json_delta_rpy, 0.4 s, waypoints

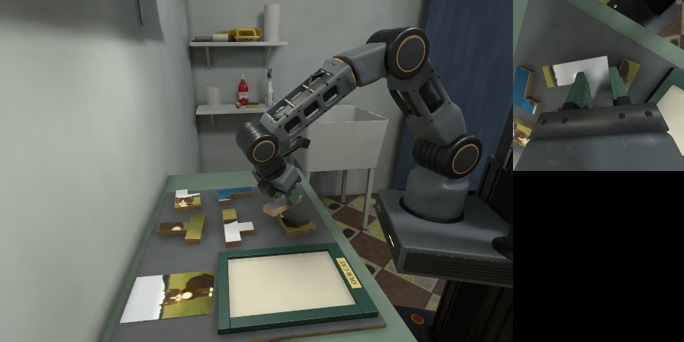R 450 146 91, -31 -46 -83, -83 56 0, 34. Camera 398 766 417, 19 -90 -39, -98 -20 -1

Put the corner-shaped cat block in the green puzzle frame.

{"arm": {"position": {"x": 8.1, "y": 50.3, "z": -0.2}, "rotation": {"roll": 0.1, "pitch": 0.5, "yaw": -26.4}, "grip": 0.00}}
